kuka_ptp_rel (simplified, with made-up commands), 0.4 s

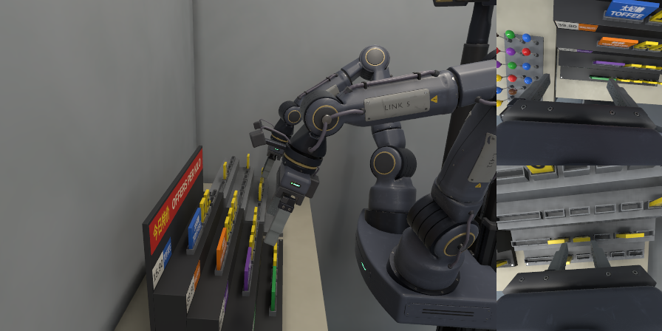R joints 41 14 38 113 -41 40 19, 459 -300 143, 34 0 -94, 0 -100 -1, 42. L joints 19 -3 12 102 -18 59 -5, 424 332 274, 34 0 -94, 0 -100 0, 107. Torso joints 473. Base. Camera 421 1008 620, 7 -94 -33, -100 -8 2

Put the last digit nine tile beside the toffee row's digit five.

R: PTP_REL {A1 1.85, A2 1.75, A3 1.31, A4 -0.13, A5 -2.43, A6 -0.63, A7 1.16}
L: PTP_REL {A1 0.01, A2 -0.05, A3 -0.02, A4 0.10, A5 0.01, A6 -0.08, A7 -0.02}
